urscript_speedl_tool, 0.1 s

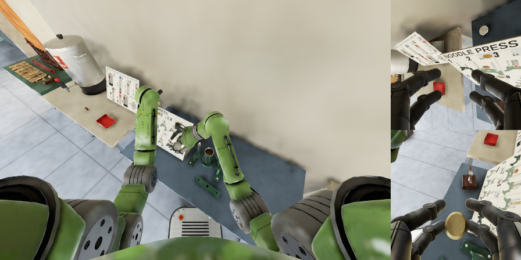R -99 547 310, -69 72 10, 14 0 99, 27, tips 18 -22 147, 18 22 147, -18 23 147, -18 -23 147. L -276 529 560, -34 71 61, 59 67 -45, 43, tips 18 30 147, 18 -29 146, -18 -29 146, -18 30 146. Base. Head 0 54. Camera 888, 0 81 58, 100 0 0

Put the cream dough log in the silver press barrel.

speedl(in_tool([0.000, 0.000, 0.000, 0.00, 0.00, 0.00]), a=5) # right
rq_move(199) # right
set_thumb([0.000, 0.000, 0.000]) # right
set_index([0.000, 0.000, 0.000]) # right
set_middle([0.000, 0.000, 0.000]) # right
set_ring([0.000, 0.000, 0.000]) # right
speedl(in_tool([0.000, 0.000, 0.000, 0.00, 0.00, 0.00]), a=5) # left
rq_move(167) # left
set_thumb([0.000, 0.000, 0.000]) # left
set_index([0.000, 0.000, 0.000]) # left
set_middle([0.000, 0.000, 0.000]) # left
set_ring([0.000, 0.000, 0.000]) # left
set_base([0.018, 0.064, -0.55])
set_head([0.00, 0.00])
